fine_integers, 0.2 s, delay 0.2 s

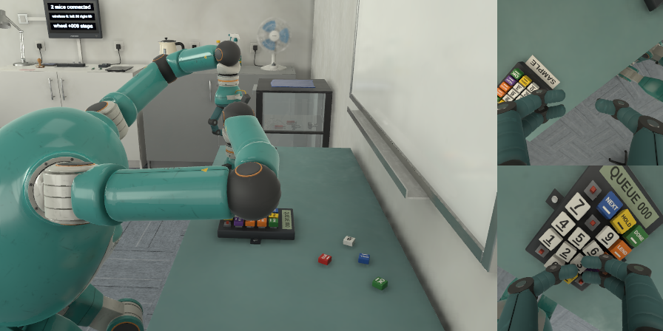R 433 -69 43, 1 0 -100, 52 -85 1, 4, tips 0 -12 129, 12 10 130, -12 10 130. L 458 247 149, 0 0 -100, -86 -51 -1, 39, tips 0 29 130, 12 -27 131, -12 -27 131. Base. Camera 273 -996 512, 18 92 -35, 98 -19 0
43334,-6875,4255,30214,8480,140,414,0,-1156,12914,1152,966,13031,-1151,971,13030,45772,24670,14863,-27291,15459,-35,3858,0,2875,12992,1151,-2706,13053,-1151,-2679,13054,0,0,0

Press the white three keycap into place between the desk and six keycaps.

43368,-6875,2621,30213,8480,134,574,0,-1176,13021,1151,1038,13047,-1152,1044,13046,45757,24650,14842,-27292,15458,-34,3843,0,2867,12995,1152,-2716,13044,-1151,-2690,13045,0,-1,0
